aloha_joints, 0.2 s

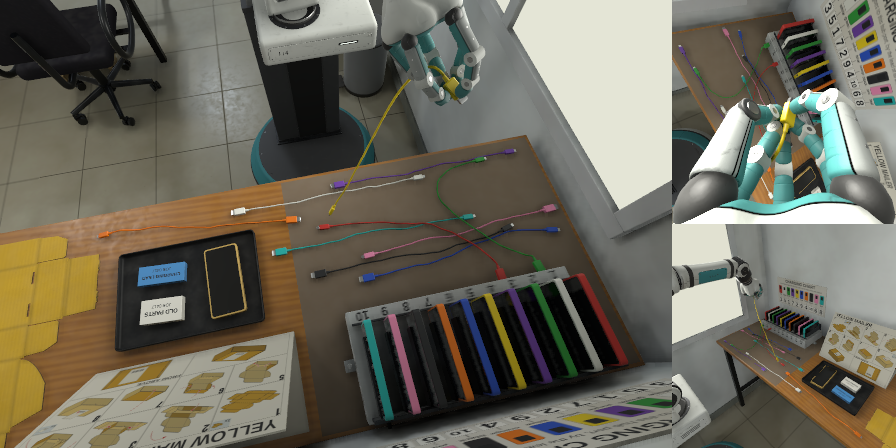R joints -8 5 89 21 52 73, 662 157 1230, 53 36 -77, 34 -92 -20, 5, tips 0 -14 146, 24 -8 143, 6 8 144, -5 5 150, 3 -3 147. Torso joints 595. Base. Camera 981 -56 1599, -38 6 -92, 20 98 -2
[-0.136, 0.081, 1.551, 0.373, 0.906, 1.281, 0.03, 0.000, -0.014, 0.146, 0.024, -0.008, 0.143, 0.006, 0.008, 0.144, -0.005, 0.005, 0.150, 0.003, -0.003, 0.147, 0.595, 0.000, 0.000, 0.000]

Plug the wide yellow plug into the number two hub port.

[-0.154, 0.090, 1.544, 0.371, 0.896, 1.291, 0.01, 0.000, -0.003, 0.139, 0.016, -0.005, 0.139, -0.003, -0.004, 0.135, 0.011, -0.014, 0.136, 0.017, 0.006, 0.136, 0.595, 0.000, 0.000, 0.000]
